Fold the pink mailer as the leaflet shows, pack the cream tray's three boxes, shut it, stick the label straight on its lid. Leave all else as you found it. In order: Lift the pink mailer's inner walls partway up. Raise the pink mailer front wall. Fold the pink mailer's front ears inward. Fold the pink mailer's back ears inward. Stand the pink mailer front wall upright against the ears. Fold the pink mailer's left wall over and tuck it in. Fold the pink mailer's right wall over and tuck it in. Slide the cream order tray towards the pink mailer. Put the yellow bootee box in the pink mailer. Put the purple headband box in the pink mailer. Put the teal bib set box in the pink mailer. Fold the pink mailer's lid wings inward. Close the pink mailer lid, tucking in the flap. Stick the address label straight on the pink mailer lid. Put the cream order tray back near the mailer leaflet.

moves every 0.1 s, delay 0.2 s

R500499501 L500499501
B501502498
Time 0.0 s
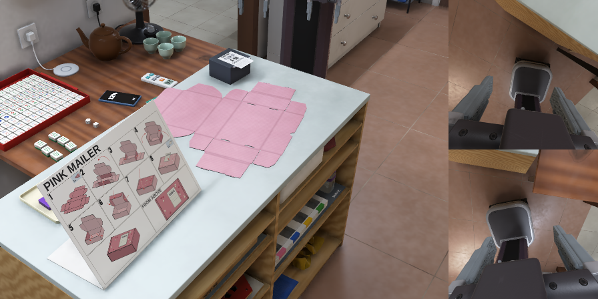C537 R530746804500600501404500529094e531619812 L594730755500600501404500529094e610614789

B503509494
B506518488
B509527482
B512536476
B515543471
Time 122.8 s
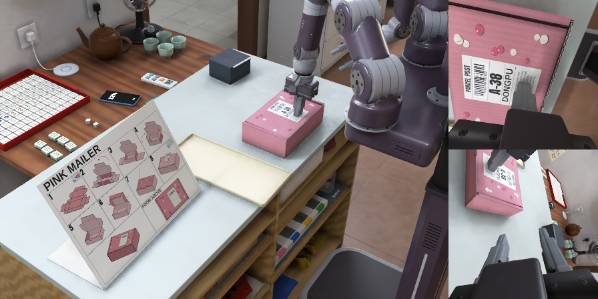C537 R593729668413545483452419533050e645634669 L559753625497600502582503442000e568627600

L476487450497474497505
L472496443497469496500
L471499443497469496504
L472499442496469497500
L473499442496469497504
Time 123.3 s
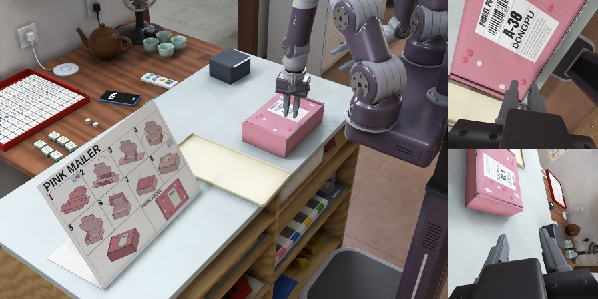C537 R593729668412545483452419533050e645634669 L549742602503600499598497480022e556618585

L472498443496468497500
L472500442496468497504
L472504443496469497500
L473510445496470497500
L472518447496471497500
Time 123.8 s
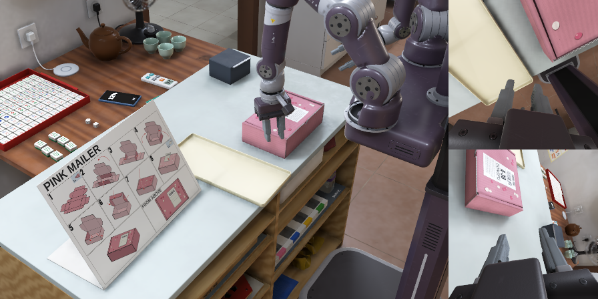C537 R593729668412545483452419533050e645634669 L535742572511599497592491537030e539617564

L472524450496473498500
L473529453497475498500
L475530457497477498500
L484519472497486499500
L494506489498495501500
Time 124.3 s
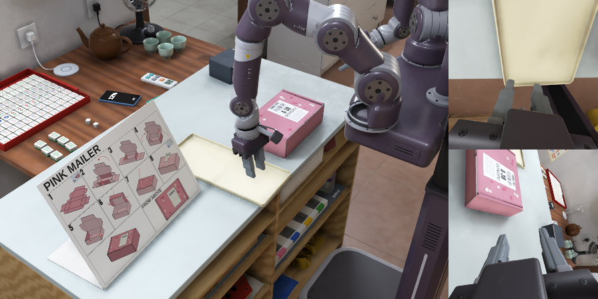C537 R593729668413545483452419533050e645634669 L521754546519598500562488578030e523631542

hold
hold
hold
hold
L500500500
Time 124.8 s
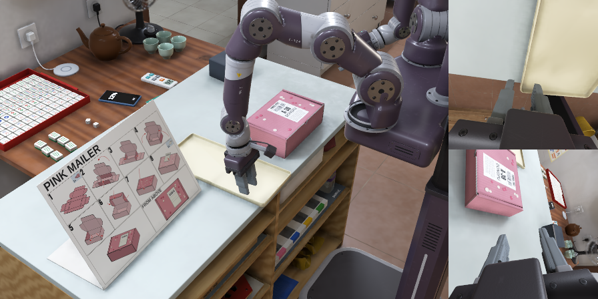C537 R593729668413545483452419533050e645634669 L518757541519598499555490583030e522633541

hold
hold
hold
L505515499500499500495
L508529499500498500492
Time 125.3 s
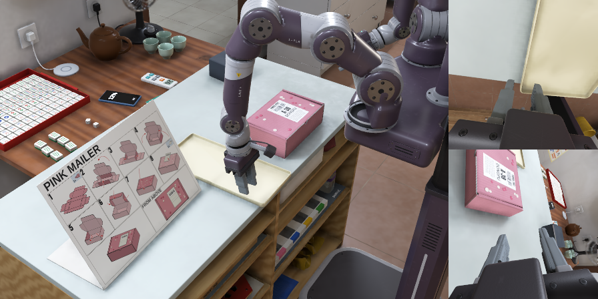C537 R593729668413545483452419533050e645634669 L518758541519598499555490583029e522633541

L507529499
L505521499
R501499499 L503511499
hold
hold
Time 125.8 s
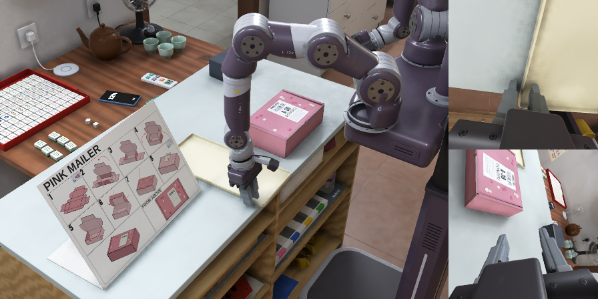C537 R593729668413546483452419533050e645634669 L520770541519598499554490584022e518644541

L501499500500500500485
hold
hold
hold
hold
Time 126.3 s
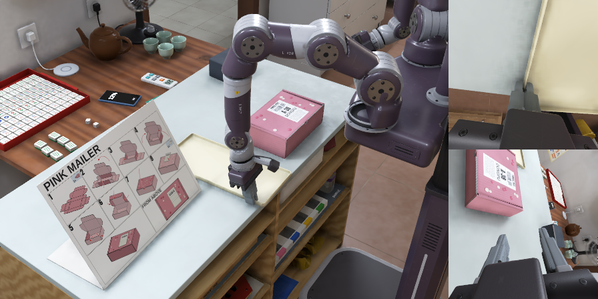C537 R593729668413546483452419533050e645634669 L521770541519598499554490584004e518644541

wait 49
L502499499
hold
hold
hold
L499499501500500500495
L498499503
L494499508500499501500
L488499514499498503500
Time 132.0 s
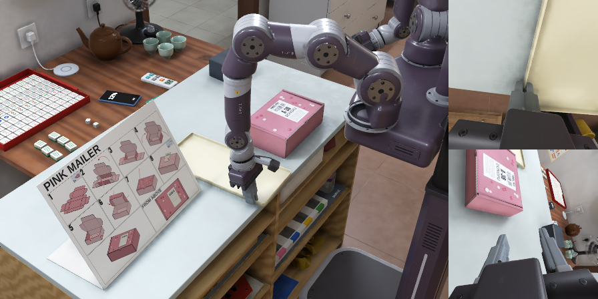C537 R593729668413546483452419533050e645634669 L520770542519598499554491584003e518644542

L480499523499497505500
L474499531500495506500
L472500534501494506500
L471500534501494507500
L471500533502492507500
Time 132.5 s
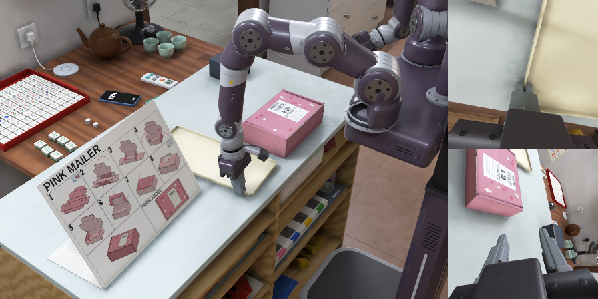C537 R593729668413546483452419533050e645634669 L509770554513599496547497588003e518645553

L470500533503491506500
L469500532503490506500
L469500531502489506500
L470500529502488506500
L470500528503486506500
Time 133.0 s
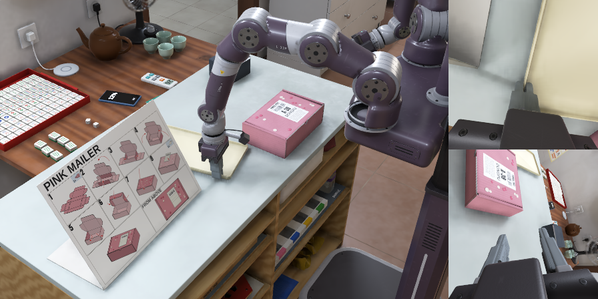C537 R593729668413546483452419533050e645634669 L493770571505600498531501595003e519650562

L472499526503484506500
L472498525504483507500
L473498524504481507500
L474498523505480507500
L474499521506479507500
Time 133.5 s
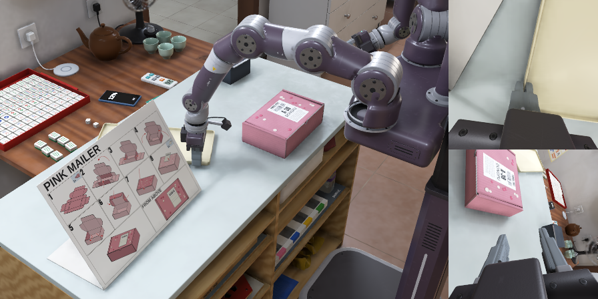C537 R593729668413546483452419533050e645634669 L475770587495600501495498600003e519657568

L474499519506477507500
L475500517506476508500
L475500515506475510510
L475500513506475511505
L473500510506476511500
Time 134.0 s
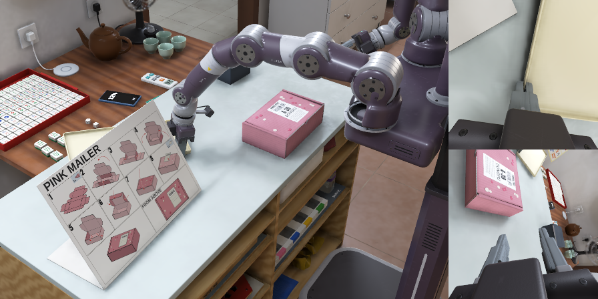C537 R593729668413546483452419533050e645634669 L463769595483598505456488589011e519665571

L469498502506476511500
L466498493505477512497
L467498484503480512500
L472498477500485510500
L478498475498490507504
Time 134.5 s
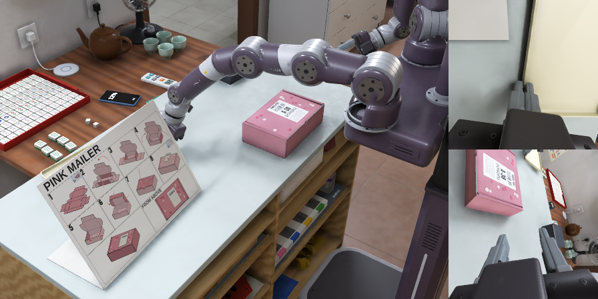C537 R593729668413546483452419533050e645634669 L445769593460592499426468559003e519674571

L483497479497494505500
L491498487
L498499495499499501514
L502498498
L504496499
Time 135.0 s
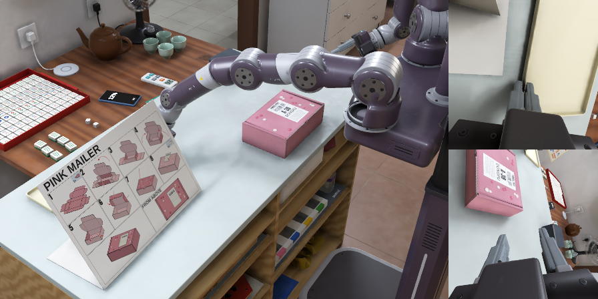C537 R593729668413546483452419533050e645634669 L439769586456590493423466554020e518679568

hold
hold
hold
hold
L513480503500500500506
L527461508500501500513
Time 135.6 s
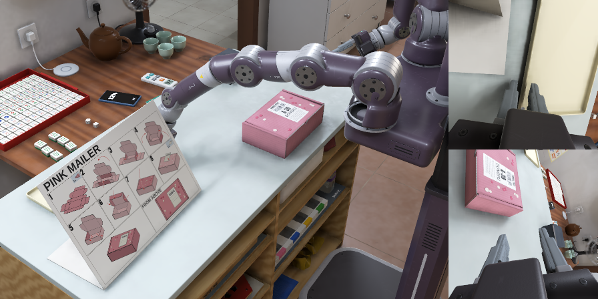C537 R593729668413545483452419533050e645634669 L440768586456589493423466554020e518677568

L538456511499506499500
L544463513497513496506
L547468512495521494500
L549471511494527493505
L551471510493530492500
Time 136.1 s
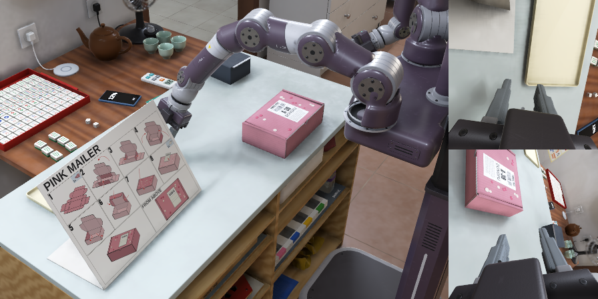C537 R593729668412545483452419533050e645634669 L459749593458591498433471569039e525645572

L552471509493531491506
L552471509493531491500
L549474508494529491500
L531483505496519494500
L512494501
